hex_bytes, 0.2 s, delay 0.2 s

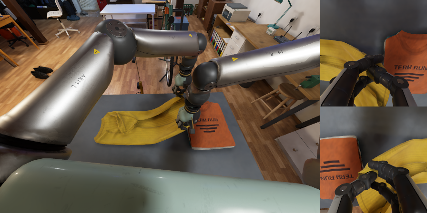R 125 508 244, 0 100 0, -100 0 -2, 0, tips 0 -2 141, 23 -1 143, 0 14 148, -23 -3 143. L 123 503 452, 0 100 1, 100 0 0, 0, tips 0 -2 142, 23 9 142, 0 -19 146, -23 -1 144. Base. Head 5 55. Camera 734, 0 82 57, 100 0 0

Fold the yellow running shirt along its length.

800800800800800800FFF800800800800800800800800800800800800800800800800800800FFF800800800800800800800800800800800800800800800800800
